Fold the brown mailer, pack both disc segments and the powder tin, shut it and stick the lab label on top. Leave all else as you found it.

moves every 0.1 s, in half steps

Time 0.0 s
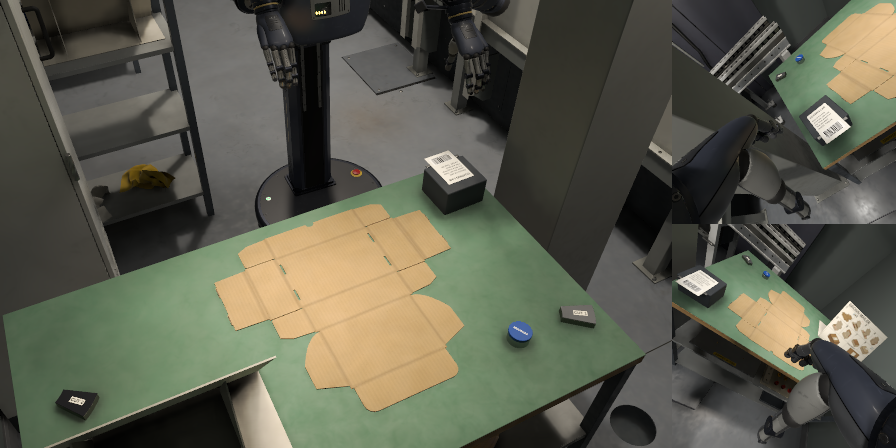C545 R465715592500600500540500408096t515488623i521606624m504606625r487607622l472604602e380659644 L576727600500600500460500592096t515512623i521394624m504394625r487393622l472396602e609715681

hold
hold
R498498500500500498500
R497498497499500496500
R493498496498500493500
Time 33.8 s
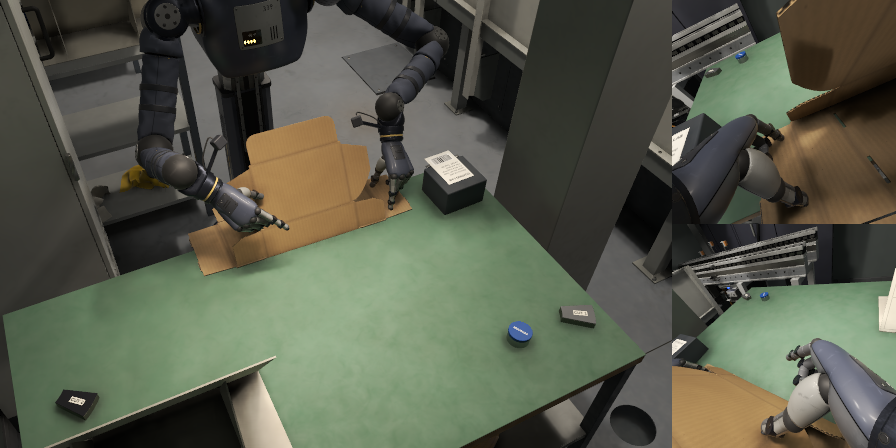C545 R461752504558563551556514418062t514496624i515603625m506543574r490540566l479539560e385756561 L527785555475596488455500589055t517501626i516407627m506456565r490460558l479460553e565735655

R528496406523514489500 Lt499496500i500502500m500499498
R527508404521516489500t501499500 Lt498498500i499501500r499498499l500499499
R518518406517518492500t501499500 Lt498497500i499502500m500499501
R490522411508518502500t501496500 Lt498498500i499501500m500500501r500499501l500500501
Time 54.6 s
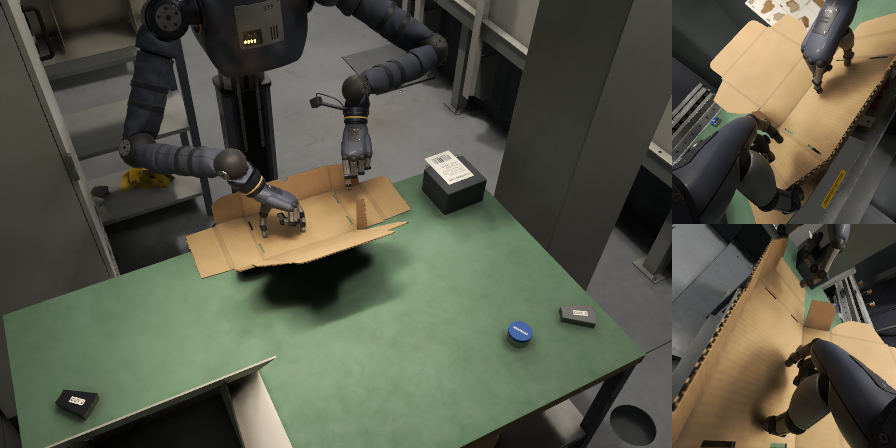C545 R465785523506595471598499517053t511500624i513591625m506544573r490541565l479540558e372758566 L505774558500599487503513599046t515495621i515412622m506457574r490460566l478461559e563736646

R495534495 L499486454t499499500
L494488457502500500500t498499500
L495494472502500500500
L500500485t499498500
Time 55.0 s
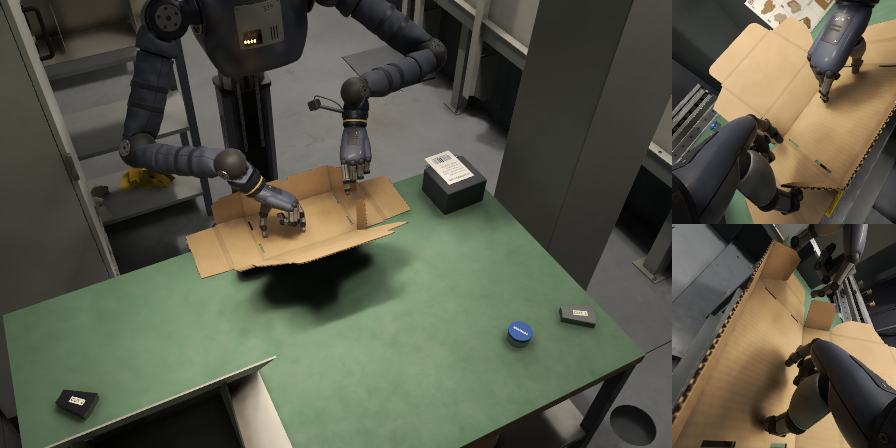C545 R465785523506595471598499517053t511500624i513591625m506544573r490541565l479540558e372758566 L504772552500599489503511599046t514495621i515412622m506457574r490460566l478461559e561735639

hold
Lt499498499
Lt499498499
Lt499498499
Lt499497499
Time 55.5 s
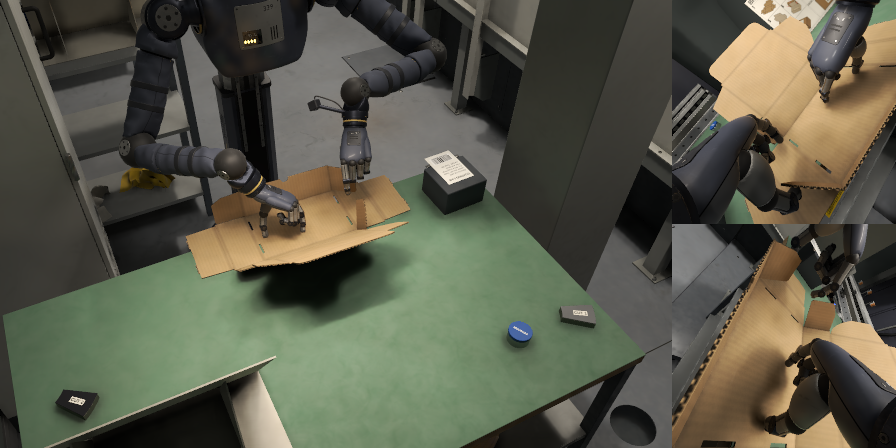C545 R465785523506595471598499517053t511500624i513591625m506544573r490541565l479540558e372758566 L504772552500599489503511599044t513494620i515412622m506457574r490460566l478461559e561735639

L504504493
Lt500497499
hold
L501504494t500497500
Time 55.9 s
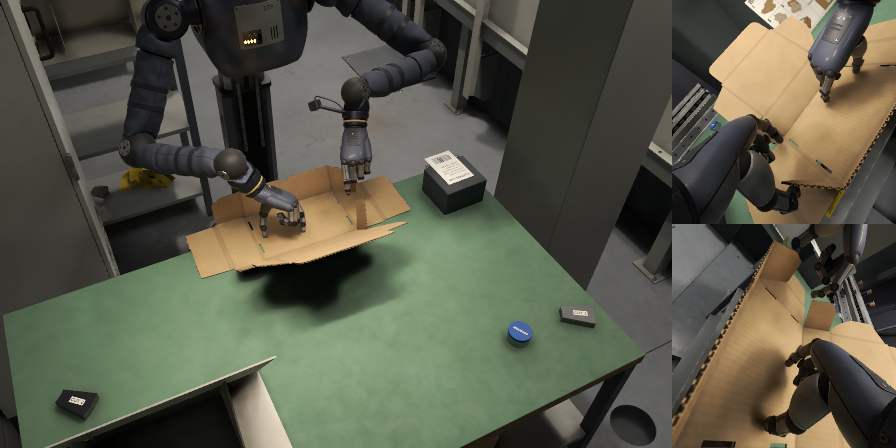C545 R465785523506595471598499517053t511500624i513591625m506544573r490541565l479540558e372758566 L505772552500599489502511599042t512491620i515412622m506457574r490460566l478461559e561735639

Lt500497500
L494502484502500500500
L482498464504500501500
L468498455
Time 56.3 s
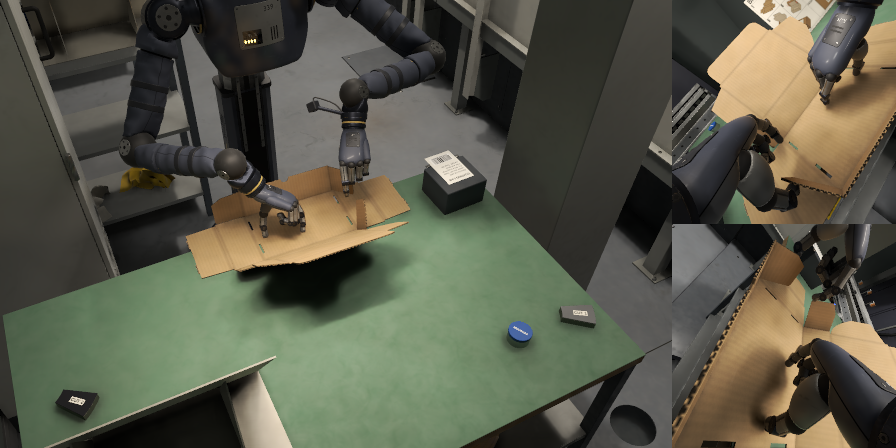C545 R465785523506595471598499517053t511500624i513591625m506544573r490541565l479540558e372758566 L504772550500599489502511599040t512489620i515412622m506457574r490460566l478461559e560736636

L457500458504500499500e471504443
L450504471504500499500e470506449
L447508482504500501500t501500500e467512459
L448516495504500501500t501500500
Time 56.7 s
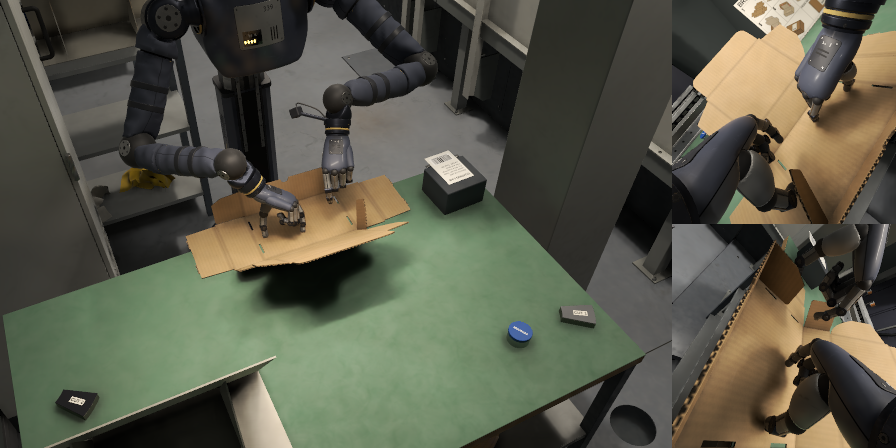C545 R465785523506595471598499517053t511500624i513591625m506544573r490541565l479540558e372758566 L492772544500600492503508600040t512489620i515412622m506457574r490460566l478461559e553738625

L449520507504500499500
L471514509t501501500
L514496495500500500500t500501500
L549478486498500501500
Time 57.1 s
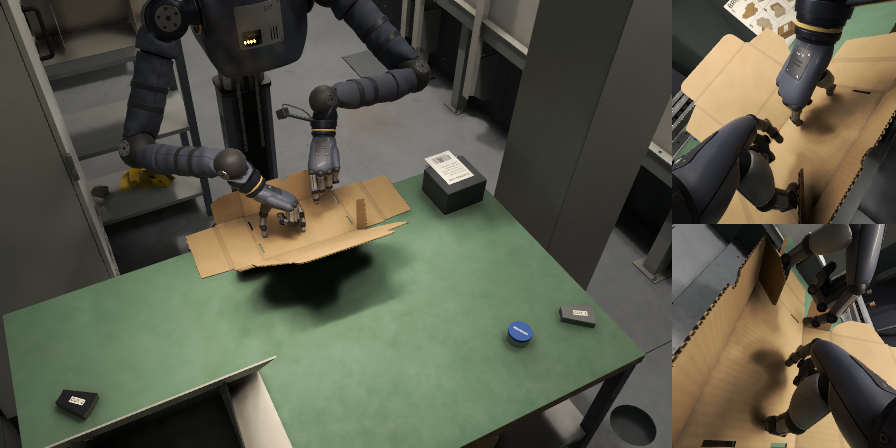C545 R465785523506595471598499517053t511500624i513592625m506544573r490541565l479540558e372758566 L485774546500600494503506600040t512489620i515412622m506457574r490460566l478461559e550740623

L561466487498500501500t500501500
L561456497496498501500t502504502i500499501
L561448512494494500500t503505503
L564456523494488500500t503505504i500498503e541470548
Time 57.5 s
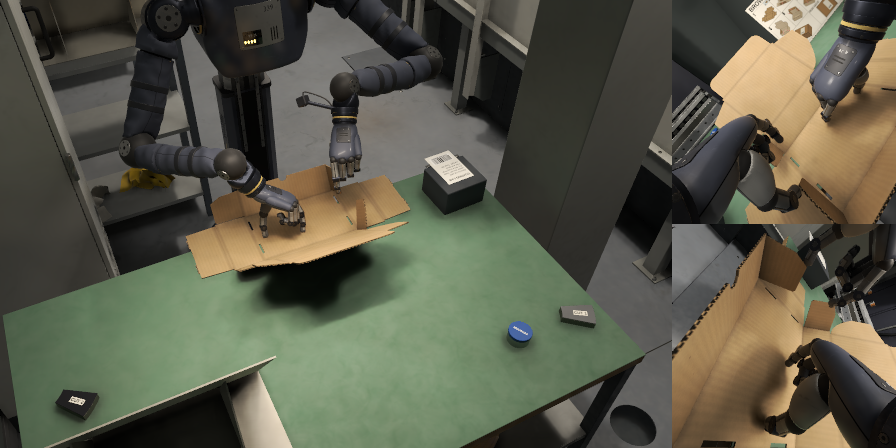C545 R465785523506595471598499517053t511500624i513591625m506544573r490541565l479540558e372758566 L500763546500599489501511599044t513493621i515411623m506457574r490460566l478461559e558734629

L566482531492478500500t504504503e536484561
L567504536487472501500t503504502i500497502e527500573
L565512535487470501500t501503501e520504573
L566514533487468501500t498503500i500497500e517500570
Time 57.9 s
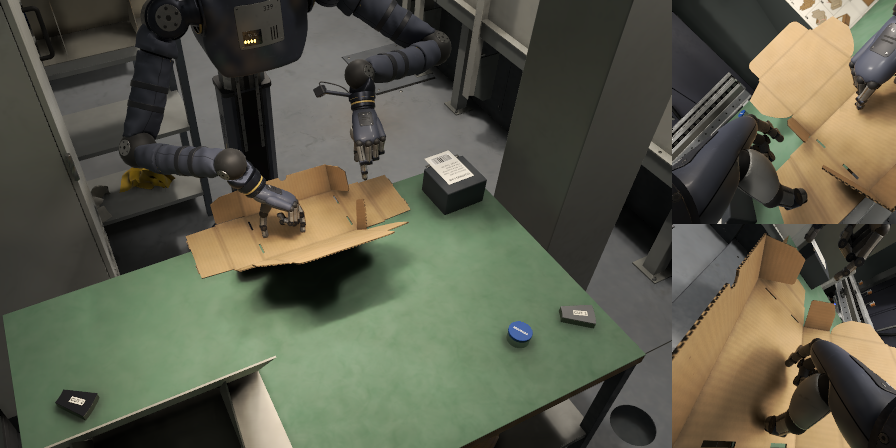C545 R465785523506595471598499517053t511500624i513591625m506544573r490541565l479540558e372758566 L514761555502598480481520596051t517499625i515408626m506457574r490460566l478461559e565732644

L566512533487468501500
L563512535487470501500t499503500i500497500
L563514535487470501500
L551512526490476499500
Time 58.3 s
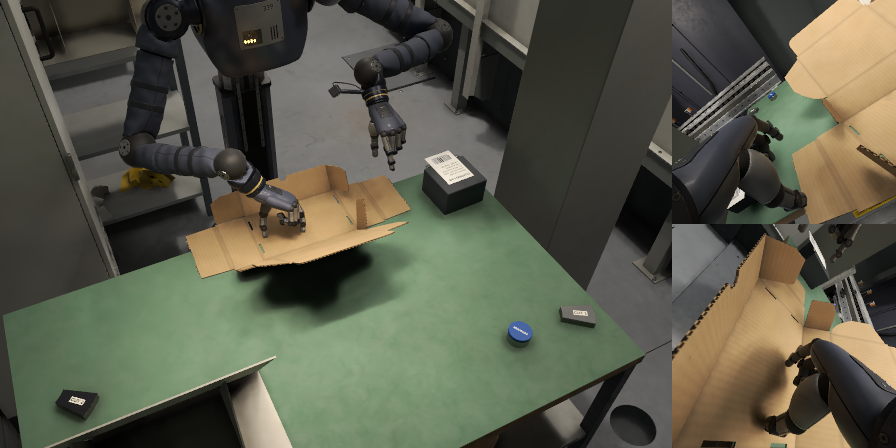C545 R465785523506595471598499517053t511500624i513591625m506544573r490541565l479540558e372758566 L529762563507595471459529586056t515502624i515405625m506457574r490460566l478461559e568731660

L527508509496488499500
L507504496
hold
hold
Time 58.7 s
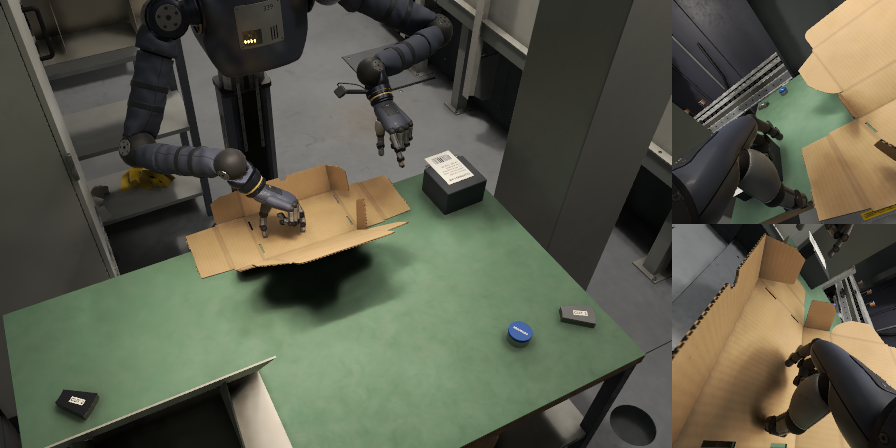C545 R465785523506595471598499517053t511500624i513591625m506544573r490541565l479540558e372758566 L532763565509595469455531583057t515502625i515404626m506457574r490460566l478461559e568730663

Li500499500
Lt500502500i502497500m499499509r500500503l501500501
Lt500506499i504494499m498488532r499499524l501503512
Lt500508499i505492499m498459547r496476549l499493536
Lt500508499i504493499m499446539r497448552l494462547
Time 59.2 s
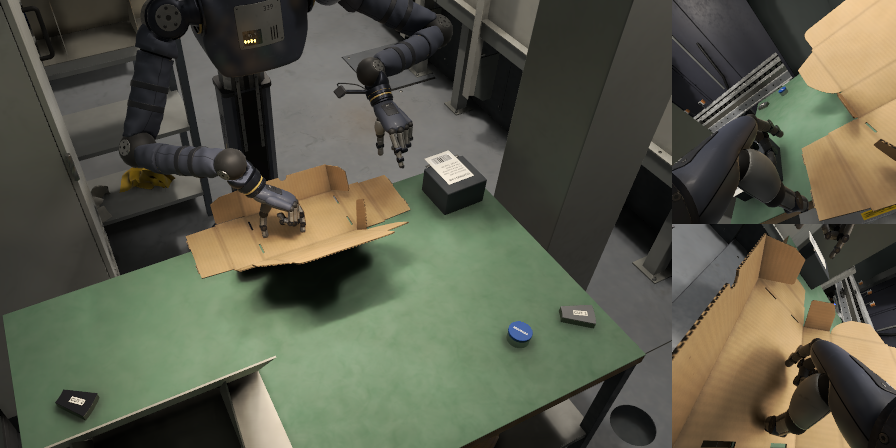C545 R465785523506595471598499517053t511500624i513591625m506544573r490541565l479540558e372758566 L532763565509595469455531584071t515508624i519398625m504445607r489459592l480464574e568731663

Lm500452519r497436531l491435530
Lm500473503r501459508l494446509
Lm500488500r501480498l499474496
Lm500495499r501493498l501490495
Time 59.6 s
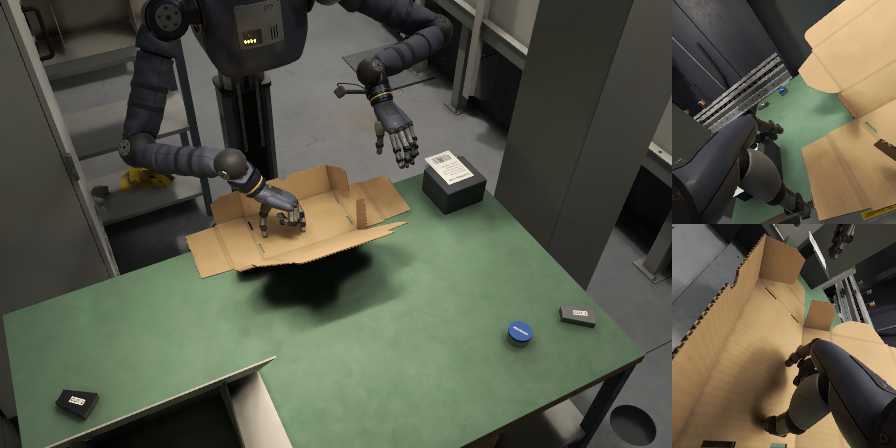C545 R465785523506595471598499517053t511500624i513591625m506544573r490541565l479540558e372758566 L532763565509595469455531584096t515512623i521394624m504396626r488398623l472401605e568731663

L501508496498496500500t500489501i500506501m500507499r500503499l501505502
L500520506493488494500t500484501i500512501m500511499r500511499l500510504
L500530515490482489500t500485501i500513501m500512500r500511500
L499532518486480488500t500488500i500512500m500513501r500512500l500505502
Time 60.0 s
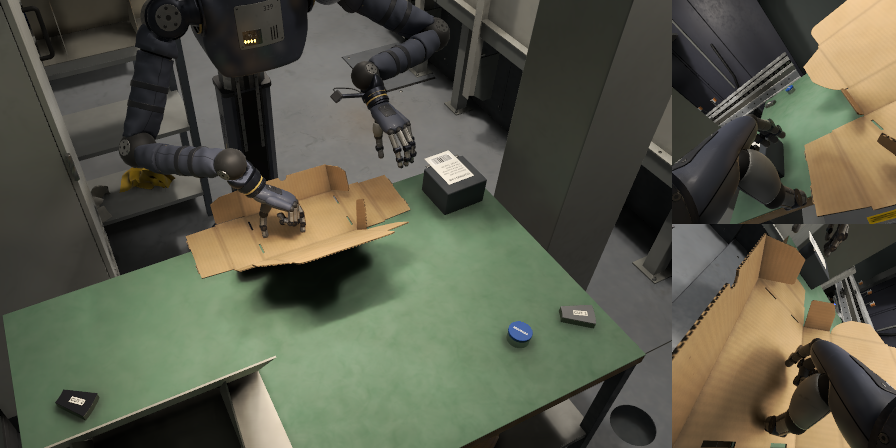C545 R465785523506595471598499517053t511500624i513591625m506544573r490541565l479540558e372758566 L532765567514593466451536579081t515500624i521404625m504404625r488403621l473410609e566734664

L499532518486478488500t500494500i500511500m500512501r500512500l500502500
L500534516486478488500t500494500i500504500m500505500r500505500e477536502
L500534516486478488500i500504500m500504500r500504500l500501499
L500532516486478488500t500492500i500503500
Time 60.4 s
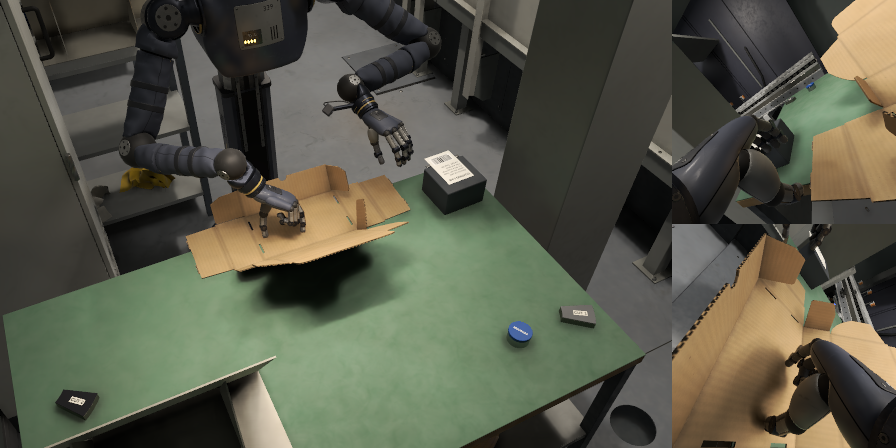C545 R465785523506595471598499517053t511500624i513591625m506544573r490541565l479540558e372758566 L532772573530586459442550564061t515490624i521414626m504415625r488414622l473414609e561743666

L500536516488480489500t500499500i500501500m500502500
L499548512488482489500i500501500
L500560506490484489500
L500572498e474528497
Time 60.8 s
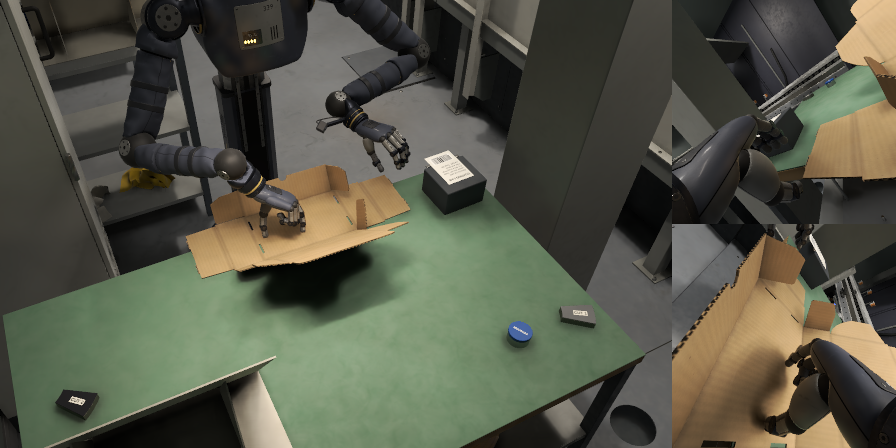C545 R465785523506595471598499517053t511500624i513591625m506544573r490541565l479540558e372758566 L532782577543579456439561550057t515488624i521417626m504417626r488416622l473414609e553751667

L502566486e484518492
L502538468500500500500e487514480
L503506457e492508473
L505482458499502504500
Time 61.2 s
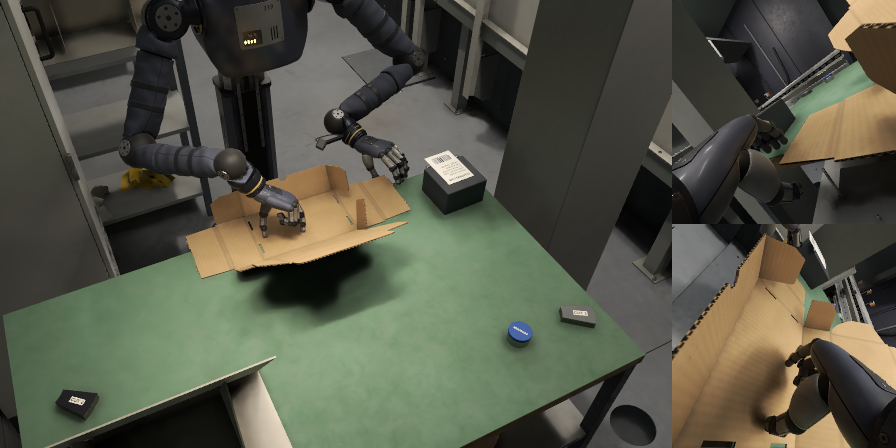C545 R465785523506595471598499517053t511500624i513591625m506544573r490541565l479540558e372758566 L533790572544578456439562549057t515489624i521417626m504417626r488416622l473414609e550754663

L504466468499506506500
L504448483498510508500
L502436490496512507500
L497434489496512507500e526470503
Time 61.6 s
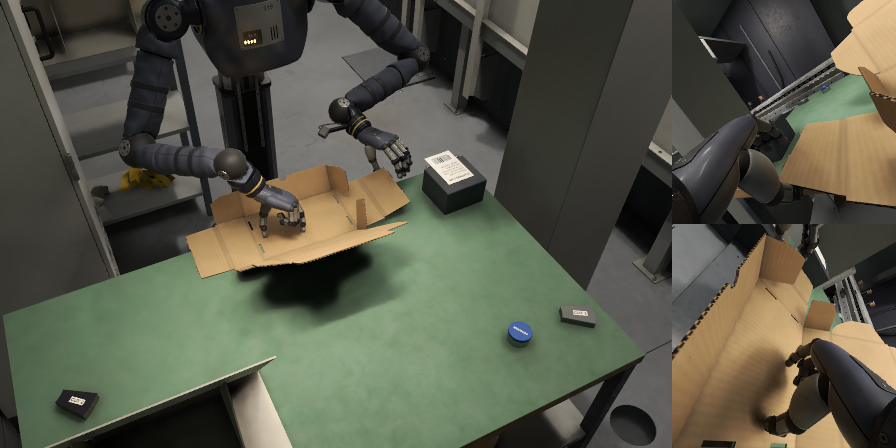C545 R465785523506595471598499517053t511500624i513591625m506544573r490541565l479540558e372758566 L533778568537579451439560551058t515490624i521417626m504417626r488416622l473414609e555750664

L487436484496512509500t500499500e522474495
L480438482496510509500e513484489
L474442479498512510500t500498500e508490484
L468448473498516514500e509490480
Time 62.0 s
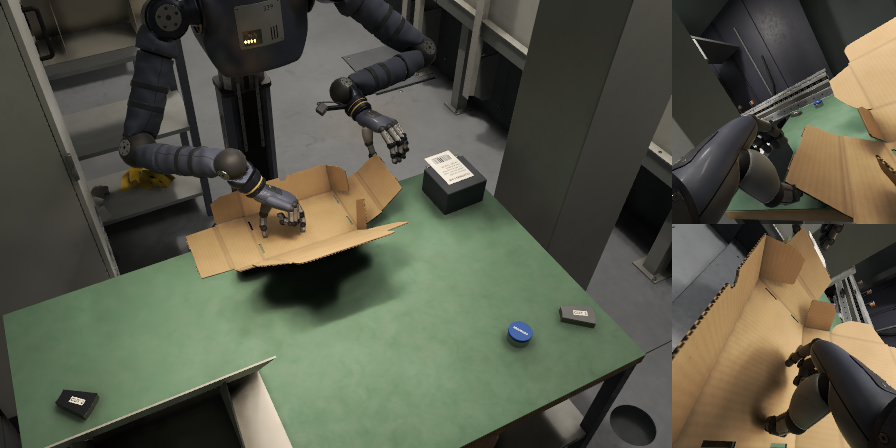C545 R465785523506595471598499517053t511500624i513591625m506544573r490541565l479540558e372758566 L528764566527580446440558555059t515491624i521417626m504417626r488416622l473414609e558746661

L463454468499520518500e510488478
L459462465503522521500t501497500e508486475
L456470462507524522500e507486471
L453478459509526523500t501496500e503490466
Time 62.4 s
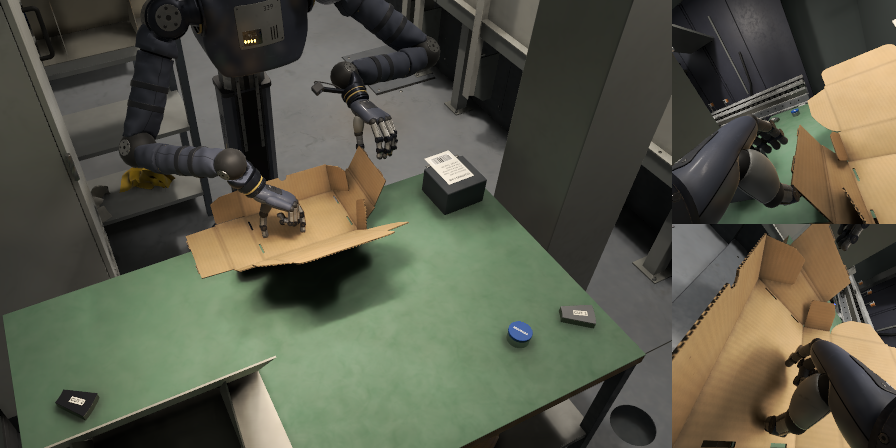C545 R465785523506595471598499517053t511500624i513591625m506544573r490541565l479540558e372758566 L518755559505583444442548566059t514490624i521417626m504417626r488416622l473414609e560743655

L449488456513526522500e501492457
L448496452518524519500e497492446
L455506459519526513500t502499501
L470518480520528509500
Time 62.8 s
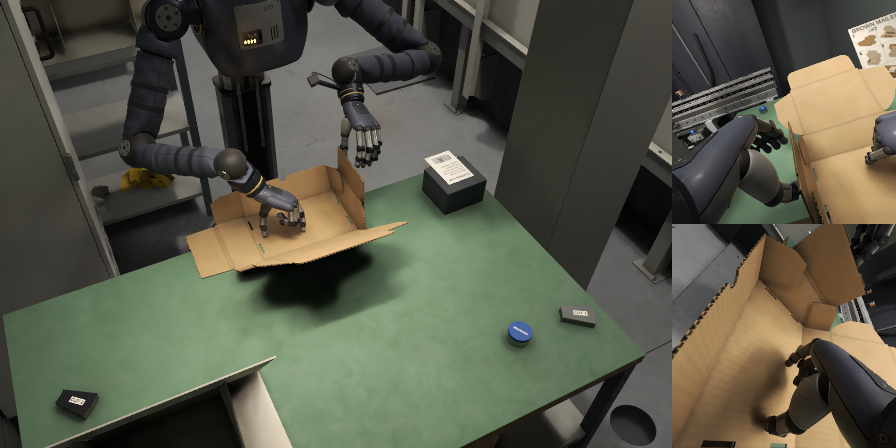C545 R465785523506595471598499517053t511500624i513591625m506544573r490541565l479540558e372758566 L505754552484588456451532581056t514487624i521417626m504417626r488416622l473414609e559741645

L485524500519526505500t502504501i500497500m500497500r500497500l500498500
L491524510510520501500t502506500
L493522511500514498500t500508500i501495500m500495500r500495500l500498500
L496518509496508499500t499506499i501495500m500496500l500498500
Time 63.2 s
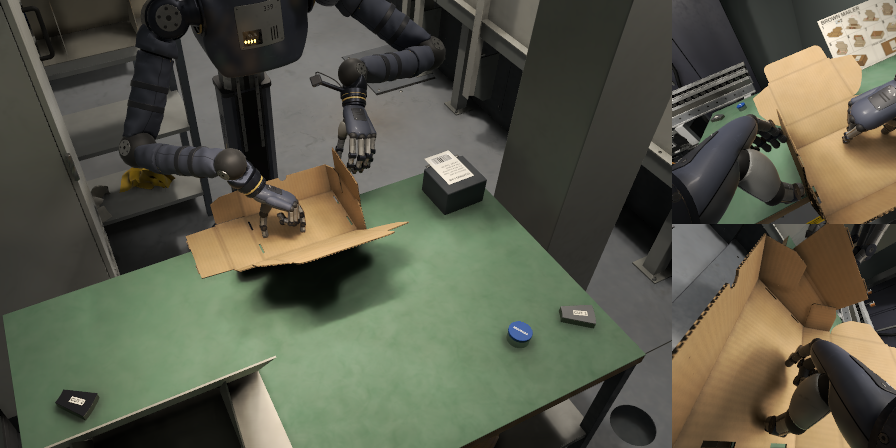C545 R465785523506595471598499517053t511500624i513591625m506544573r490541565l479540558e372758566 L502758555477591466464525590064t516492625i520413625m504414626r488413622l473412609e562739648

L498516508492504498500t499506500i501493500m500494500r500494500l500496499
L496514507492504498500i501494500
L496514507493504496500t500506500i501493500m500494500r500494500l500495498
L496514507491504496500
